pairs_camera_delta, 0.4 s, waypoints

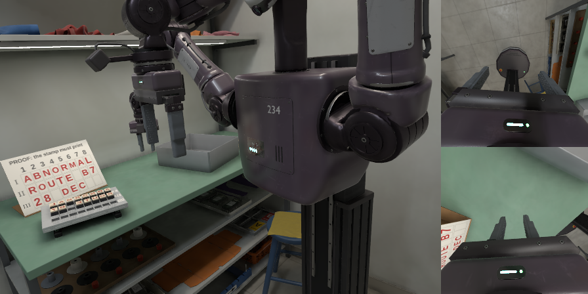R -312 5 1261, 9 96 28, 99 -5 -13, 38. L -98 -8 515, 9 96 27, -54 -19 82, 110. Base. Camera 469, -8 -96 -27

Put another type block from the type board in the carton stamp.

R: position x=+0 y=+0 z=+0 rotation rx=-0.3 ry=+0.0 rz=+0.2 | L: position x=+0 y=+0 z=+0 rotation rx=+0.0 ry=+0.0 rz=+0.1 | base forward=-44 left=-36 turn_left=-12.8
